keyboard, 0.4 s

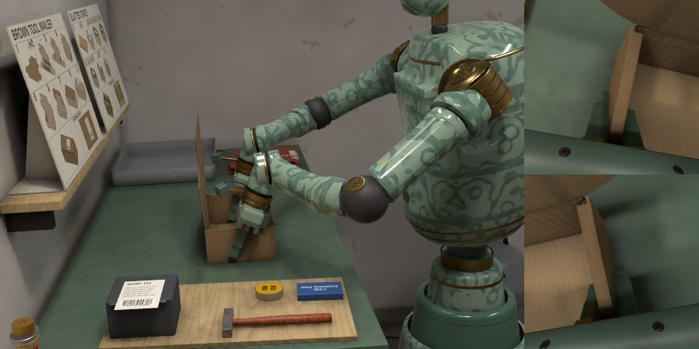R -110 617 1761, -36 93 -2, -7 0 100, 9. L -95 613 1501, -42 91 -3, -7 0 100, 9. Base. Camera 641, -1 28 96, 100 5 0

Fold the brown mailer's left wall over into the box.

R> x9 L> x9
